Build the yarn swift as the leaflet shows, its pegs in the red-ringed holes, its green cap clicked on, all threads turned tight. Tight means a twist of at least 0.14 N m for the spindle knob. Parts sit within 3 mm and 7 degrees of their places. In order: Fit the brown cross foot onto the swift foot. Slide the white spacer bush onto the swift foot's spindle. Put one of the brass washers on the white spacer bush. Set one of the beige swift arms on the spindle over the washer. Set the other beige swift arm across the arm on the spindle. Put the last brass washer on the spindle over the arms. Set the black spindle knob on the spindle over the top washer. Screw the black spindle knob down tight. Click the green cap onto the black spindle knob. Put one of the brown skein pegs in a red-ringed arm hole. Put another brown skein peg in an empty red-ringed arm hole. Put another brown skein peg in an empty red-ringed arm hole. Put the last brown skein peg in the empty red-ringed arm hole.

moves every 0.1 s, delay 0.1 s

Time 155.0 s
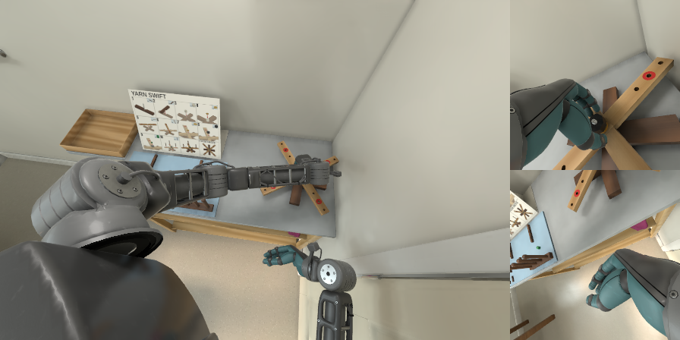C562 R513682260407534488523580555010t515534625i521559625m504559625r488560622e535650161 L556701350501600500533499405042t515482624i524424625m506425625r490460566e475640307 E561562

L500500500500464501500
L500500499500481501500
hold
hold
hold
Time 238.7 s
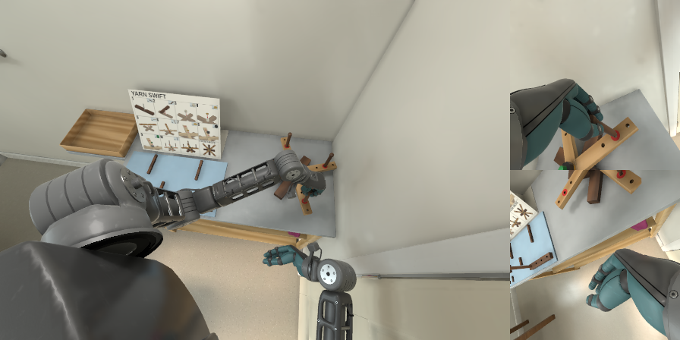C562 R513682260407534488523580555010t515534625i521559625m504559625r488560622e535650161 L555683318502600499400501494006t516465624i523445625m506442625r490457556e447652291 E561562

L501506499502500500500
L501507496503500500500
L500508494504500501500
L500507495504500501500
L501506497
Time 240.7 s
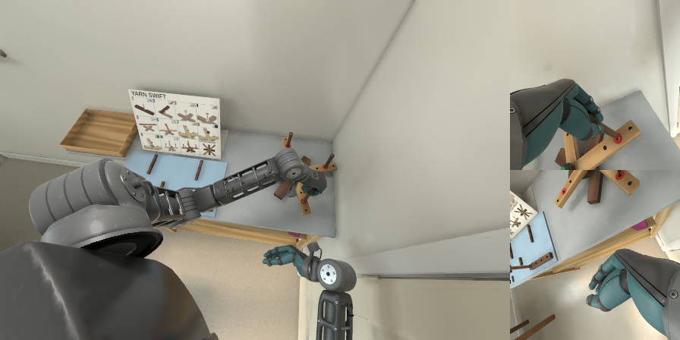C562 R513682260407534488523580555010t515534625i521559625m504559625r488560622e535650161 L555681318502600499400502495005t515464624i523447625m507440625r490457556e447652292 E561562

L498502496504500499500
L497502495505500499500
L497502496504500499500
L499504499503500499500
L501507501
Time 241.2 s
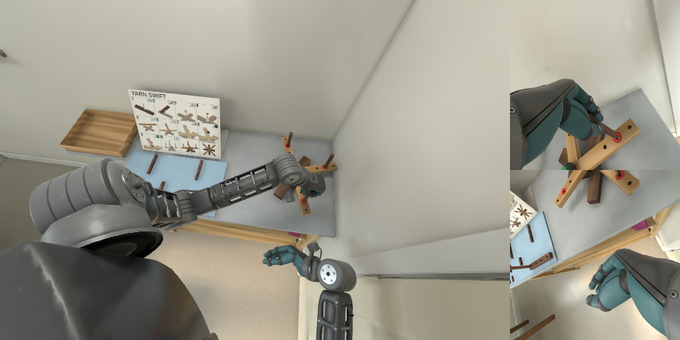C562 R513682260407534488523580555010t515534625i521559625m504559625r488560622e535650161 L554682316504600505400504495005t515464624i523447625m507440625r490457556e444652290 E561562

L502507502
L502506501e503501496
L501506498502500500500t498491497i500500499m499508496
L500507495503500501500
L500507495504500501500
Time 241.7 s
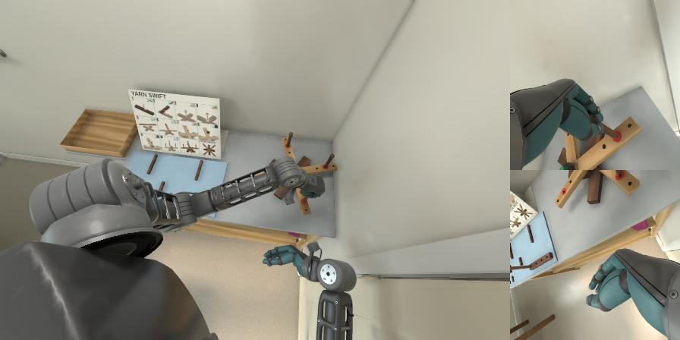C562 R513682260407534488523580555010t515534625i521559625m504559625r488560622e535650161 L555685317504600507400504495005t515464624i523447625m507440625r490457556e444653288 E561562

L501507496504500501500
L501507498
L500506499501500500500
L499504500
Li500501500m499509496
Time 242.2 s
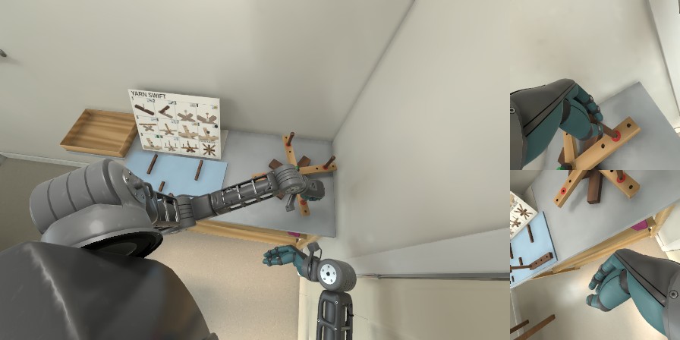C562 R513682260407534488523580555010t515534625i521559625m504559625r488560622e535650161 L555688315502599512400503495006t515464624i523446624m507440625r490457556e444653287 E561562

Lt499490497
Lm500510496
L500501500t499487496i499502500m500511495
L500504501t500483494i499504499m499513494
L500507501t500481493
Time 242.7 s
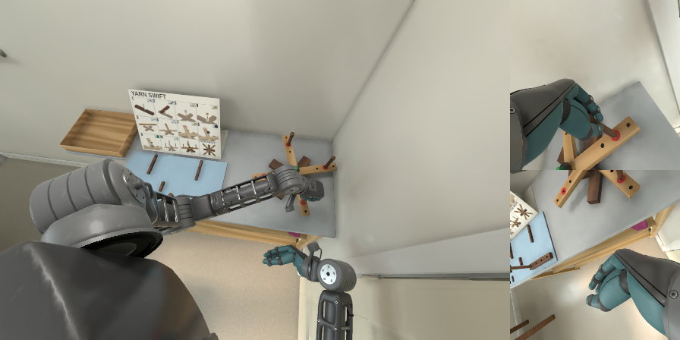C562 R513682260407534488523580555010t515534625i521559625m504559625r488560622e535650161 L555689315502599512400503495005t515464624i523447624m507440625r490457556e444653287 E561562

L500508501i499504499m499514494
L500508500t500481493i499504499m500515493
Lt500480492i499504498m500516492
hold
L499497501498500500500
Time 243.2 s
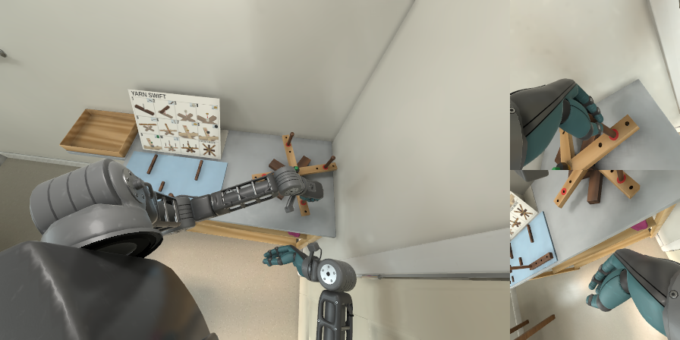C562 R513682260407534488523580555010t515534625i521559625m504559625r488560622e535650161 L555692316503599512400503495003t515462624i523449624m506440625r490457556e443653286 E561562

L498493503496500500500
L499491505496500499500
L500491504496500499500t499487495i500499501m499513494
hold
L500498501
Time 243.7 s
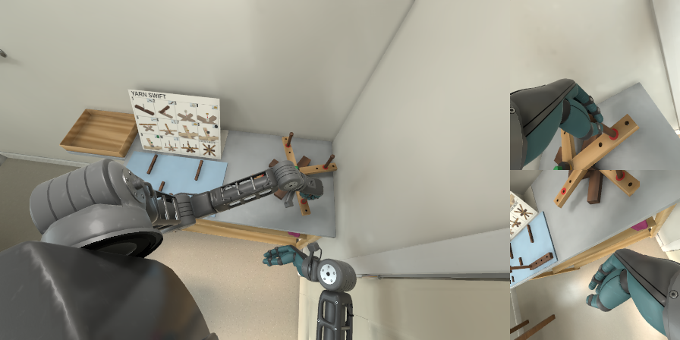C562 R513682260407534488523580555010t515534625i521559625m504559625r488560622e535650161 L555688317503600506400504495004t515462624i523448625m506440625r490457556e444653288 E561562

hold
hold
Lt499490496m500510495
Lt499497499m500504499
Lt500501500i500499500m500499500
Lt500503500i500496500m500497500
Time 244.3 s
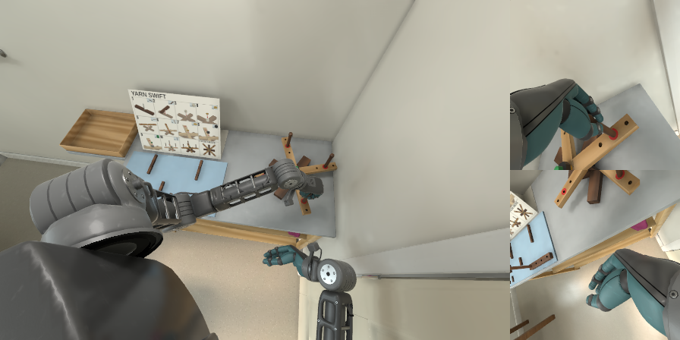C562 R513682260407534488523580555010t515534625i521559625m504559625r488560622e535650161 L555688317503600506400504495005t515464624i523448625m505440626r490457556e444653289 E561562

Lt500504500i500494500m500495500
Lt500511500i501485500m500489499r500502504
Lt500509500m501493500r500501505
Li500491501m501498500r500501505
Lr500501506
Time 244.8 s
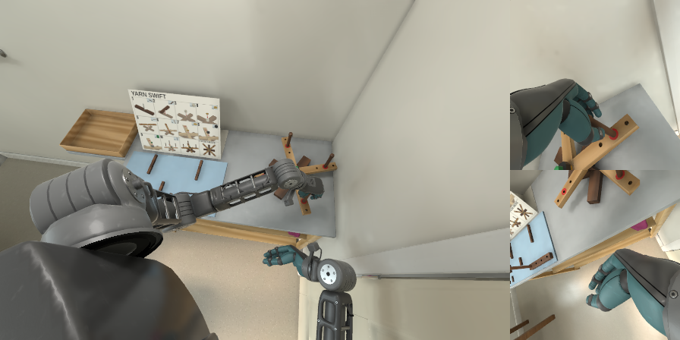C562 R513682260407534488523580555010t515534625i521559625m504559625r488560622e535650161 L555688317503600506400504495028t515474624i524433625m506430625r490458560e444653289 E561562

Li500499500
L500498500r500501504
L500487500
L499474500
L494464501
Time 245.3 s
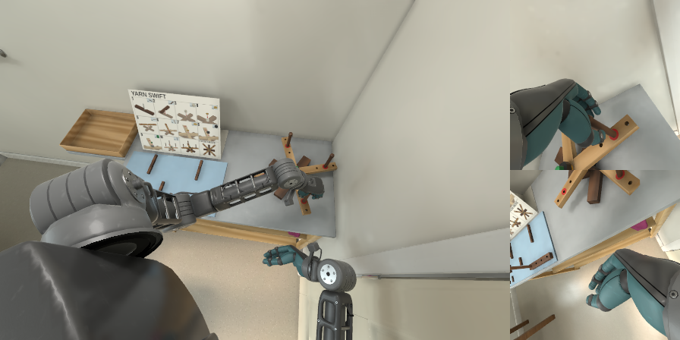C562 R513682260407534488523580555010t515534625i521559625m504559625r488560622e535650161 L554686317503600506400504495029t515475624i524431625m506431625r490460566e444653289 E561562

L486462501
L468474501499499500500
L452490500499498501500e459498492
L443499500499498501500e449495486
L444500500499498500500e447491485
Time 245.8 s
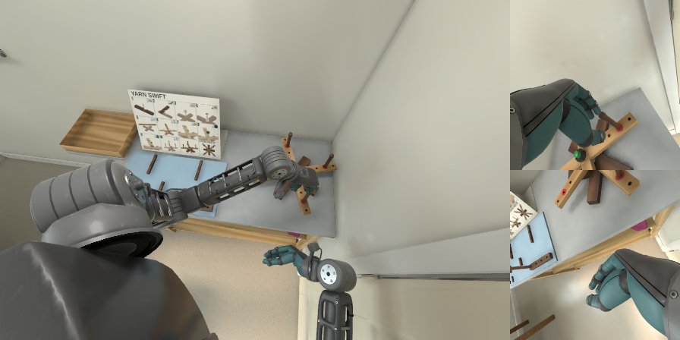C562 R513682260407534488523580555010t515534625i521559625m504559625r488560622e535650161 L542671317503600506400504493029t515475624i524431625m506431625r490460566e434652290 E561562

L444500502499498500500e447486485
L444500502499498501500e448482482
L444500501499498501500e450478479
L444501501499498501500e451475476
L444501501499498501500e453471473
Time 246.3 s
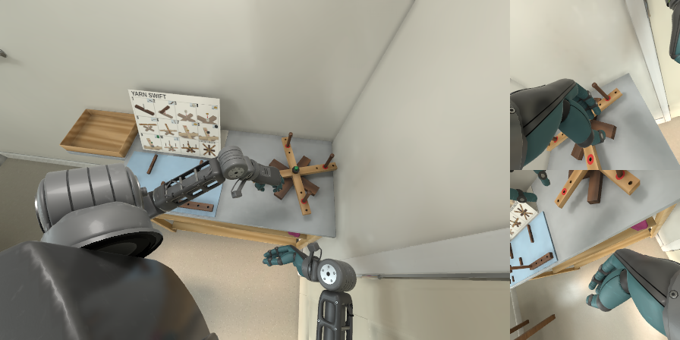C562 R513682260407534488523580555010t515534625i521559625m504559625r488560622e535650161 L509671318503600504401503489029t515475624i524431625m506431625r490460566e401641277 E561562

L444500501499498501500e457467471
L444500501499498501500e461463469
L444501501499498501500e467463465
L444501501499498500500e475465460
L445501501499498500500e484469457
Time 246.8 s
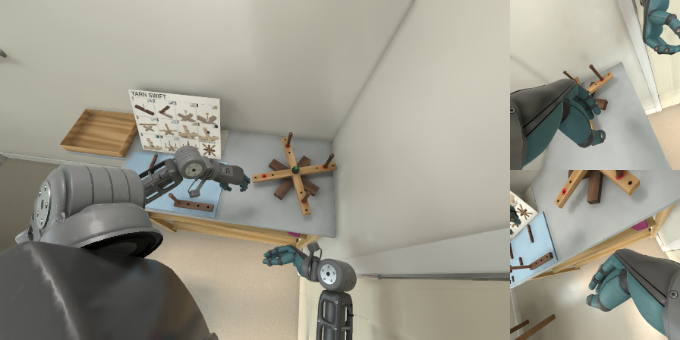C562 R513682260407534488522580555010t515534625i521559625m504559625r488560622e535650161 L482672318501600503401502486029t515475624i524431625m506431625r490460566e384626264 E561562

L444502501500498501500e489469460
L444504501500498501500e492469465
L444508501499498501500e501481465
L445512502499498501500e511494466
L447515501499498501500e513499472
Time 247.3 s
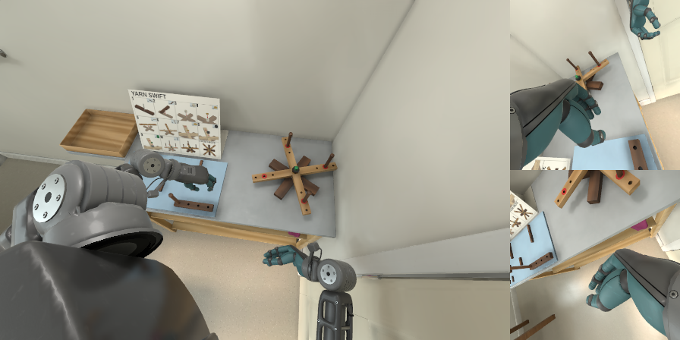C562 R513682260407534488522580555010t515534625i521559625m504559625r488560622e535650161 L452673318501600502401501483029t515475624i524431625m506431625r490460566e379610243 E561562

L448518501e510499481
L449520501499498501500e506499488
L452519501e503500494
L460516500
L471511500500499501500
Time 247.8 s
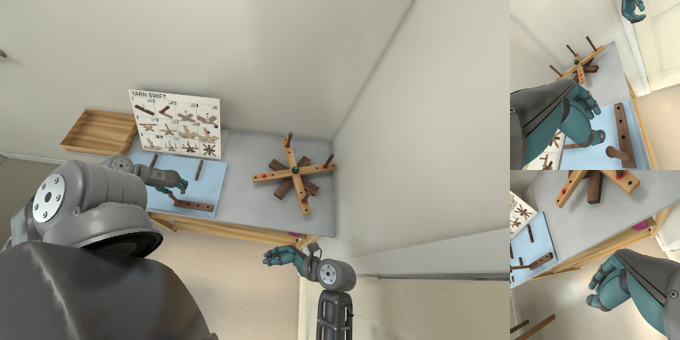C562 R513682260407534488523580555010t515534625i521559625m504559625r488560622e535650161 L422683319501600500402501480029t515475624i524431625m506431625r490460566e383610233 E561562

L485506500
hold
hold
hold
L500500500
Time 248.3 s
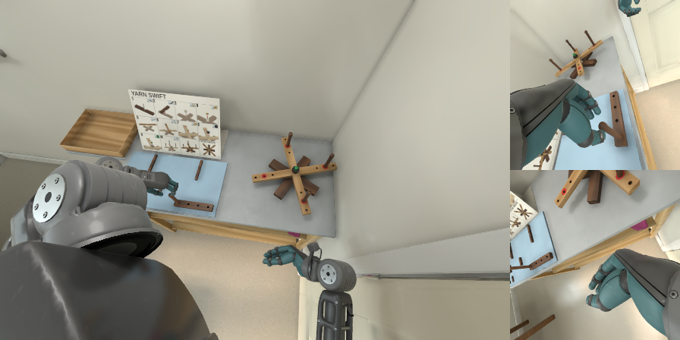C562 R513682260407534488523580555010t515534625i521559625m504559625r488560622e535650161 L416685319500600500402500479029t515475624i524431625m506431625r490460566e383610233 E561562

L500500500500501500500t500501500i500499500
L500502501500504500500t500495499i500502500m500503499r500500499
L501506501500506500500t500498500m500502500r499500500
L502514501499506500500t501492499i500503500m500504499r500500499e494501512
L501521500499504500500t500502500i500499500m500499500r500500501e496504512
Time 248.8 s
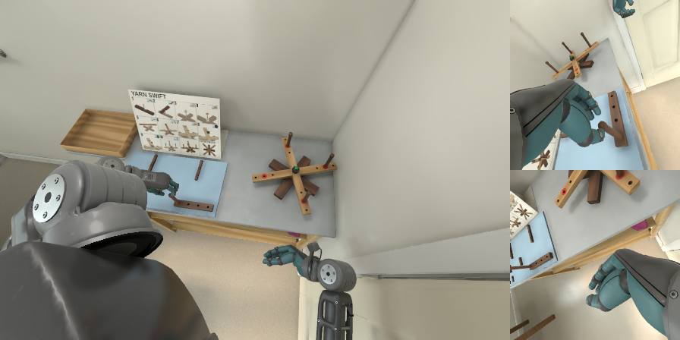C562 R513682260407534488523580555010t515534625i521559625m504559625r488560622e535650161 L417688319500600500401500486023t515471624i524433625m506434625r490460566e382610236 E561562

L500523500t500494499i500503499m500503499r500500499e500507507
L501520500t499503501i500500501m500499501r500500501
L501512500i500500501
Lt500504501
hold
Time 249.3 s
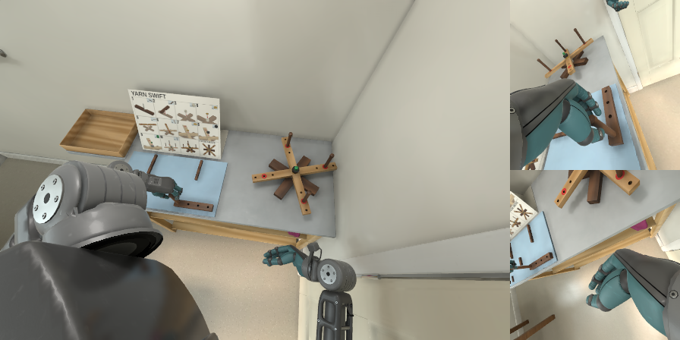C562 R513682260407534488523580555010t515534625i521559625m504559625r488560622e535650161 L417696319500600500401500487024t515473624i524433626m506434625r490460566e382613239 E561562

hold
Lt500495500i500506500m500505500
L499500500
Lt500495500i500507500m500505500
Lt500496500i500507500m500505500
Lt500496500i500507500m500505500
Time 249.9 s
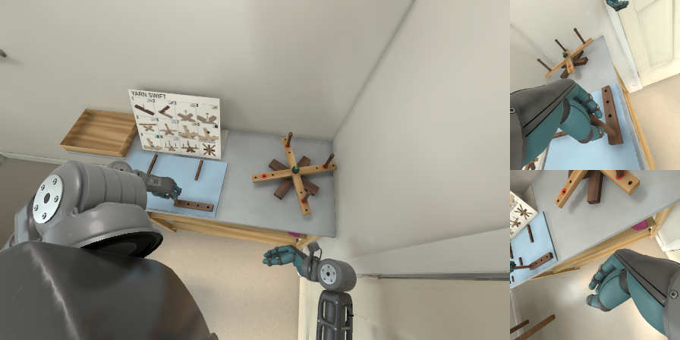C562 R513682260407534488523580555010t515534625i521559625m504559625r488560622e535650161 L417696319500600500401500487012t515467624i524441626m506440626r490460567e382613239 E561562

Lt500496500i500507499m500506500
Lt500498499i500503499m500501499
L500501500t501492497i499504498m500503498r500500498
Lt501486495i498505498m500505497r500500497
L500499500t502485495i498506497m500507497r500500497
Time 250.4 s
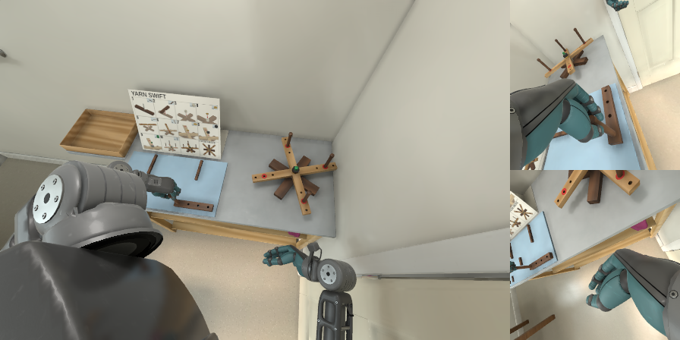C562 R513682260407534488523580555010t515534625i521559625m504559625r488560622e535650161 L417696319500600500401500487007t515465624i524445626m506442625r490460565e382613239 E561562

L500492500r500500497
L500486500t501487496r500500497
L500483500r500500497
L500485500r500500497
L500491500
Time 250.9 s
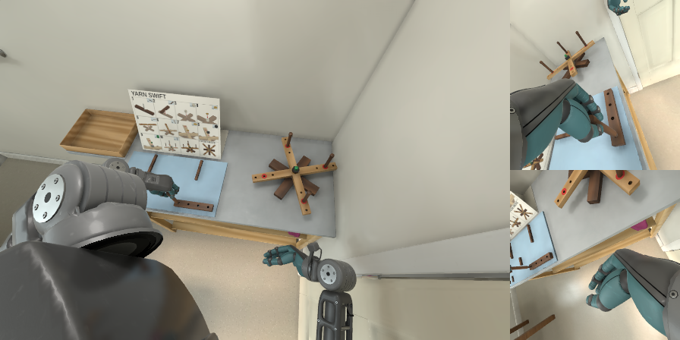C562 R513682260407534488523580555010t515534625i521559625m504559625r488560622e535650161 L417690319500600500401500487006t515465624i524445625m507442625r490460560e381610238 E561562

Lr500499497
hold
L500500500
L502500501i499506498r500499499
L512498504
L524496507501500500500
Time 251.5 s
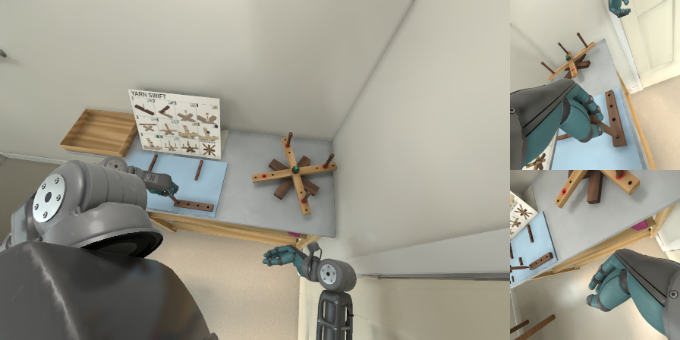C562 R513682260407534488523580555010t515534625i521559625m504559625r488560622e535650161 L417689319500600500401500487006t515465624i524445625m507442625r490458557e381610238 E561562

L537494511m499507496r500499499e508518506
L546493513e513527509
L551492514e511526515
L551492515
L551492515501499500500e502516528
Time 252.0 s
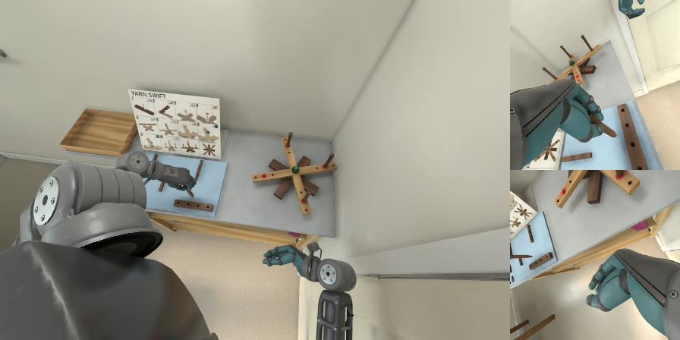C562 R513682260407534488523580555010t515534625i521559625m504559625r488560622e535650161 L437686325500600500401500487006t515465624i524446625m506442625r490457556e385619242 E561562

L551492515e502516531
L551492514
L551492515
L551492515501500499500
L551492514
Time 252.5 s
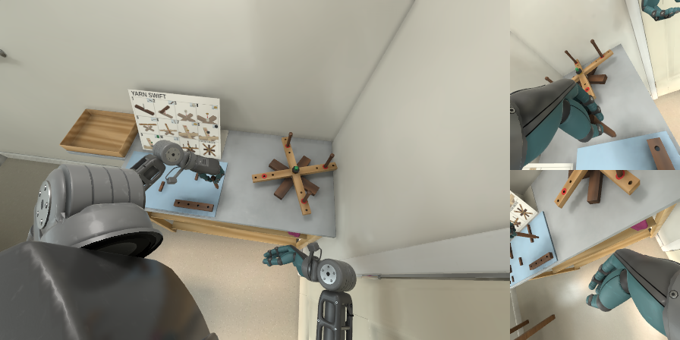C562 R513682260407534488523580555010t515534625i521559625m504559625r488560622e535650161 L467682334499600501401500486006t515465624i524446625m506442625r490457556e390632263 E561562

L551492514
L551492515501499500500e530522535
L550492515e533521533
L551492514
L549493514
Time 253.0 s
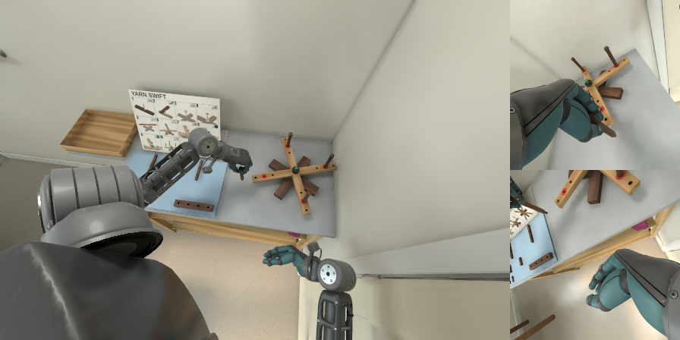C562 R513682260407534488523580555010t515534625i521559625m504559625r488560622e535650161 L491678341500600502401500485006t515465624i524446625m506442625r490457556e402641278 E561562

L546494513
L535498510
L523503506501499500500
L510504502
L503502500
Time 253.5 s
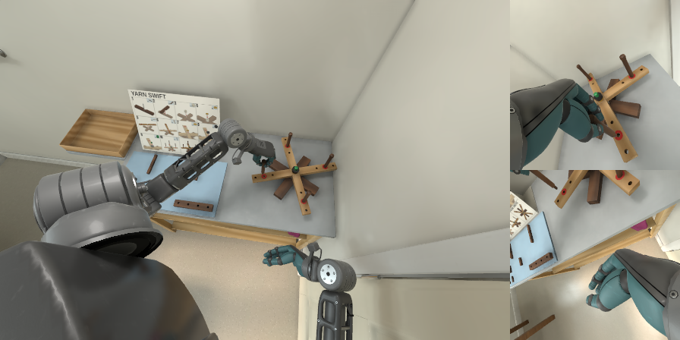C562 R513682260407534488523580555010t515534625i521559625m504559625r488560622e535650161 L512677347499600502401500484006t515465624i524446625m506442625r490457556e418647292 E561562

hold
hold
L500507501498500500500
L500514502495500500500
L500514502
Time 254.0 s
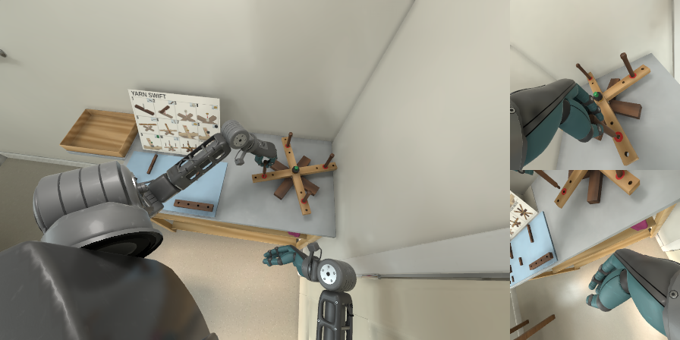C562 R513682260407534488523580555010t515534625i521559625m504559625r488560622e535650161 L513680347499600499401499484006t515465624i524446625m506442625r490457556e419647293 E561562

L501510502
L501507501
L501506501
L499506500500500498500
L496507499501500497500
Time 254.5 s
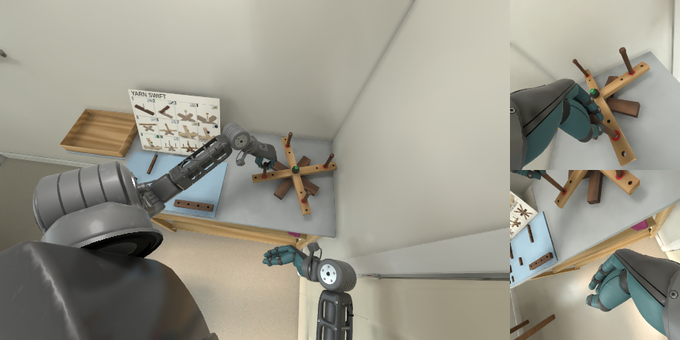C562 R513682260407534488523580555010t515534625i521559625m504559625r488560622e535650161 L513684348501600498401500484006t515465624i524446625m506442625r490457556e419647292 E561562

L494508498501500496500e495501488
L495507499501500496500e496501488
L498506500
L500506500500500499500
L500504500
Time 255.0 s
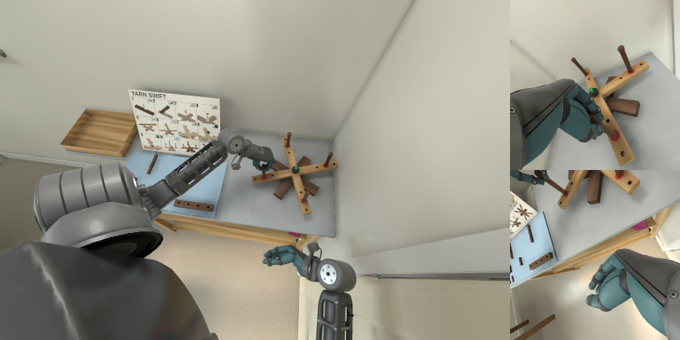C562 R513682260407534488523580555010t515534625i521559625m504559625r488560622e535650161 L511687347505600499401505484006t515465624i524446625m506442625r490457556e417647288 E561562

hold
L500501500
hold
L500501500t502484494i498506498m500509496
L500504500t502480492i497509497m500511495
L501508500t502479492
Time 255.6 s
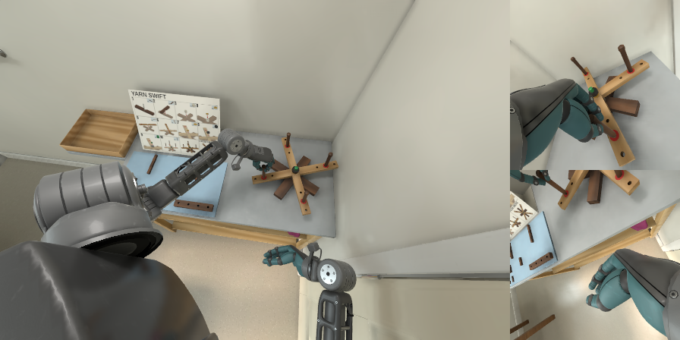C562 R513682260407534488523580555010t515534625i521559625m504559625r488560622e535650161 L511688347506600499401506484005t515464624i524446625m507442625r490457556e417647288 E561562

L501509499
L500508499i498509496
hold
L500502500
L501499500500500502500
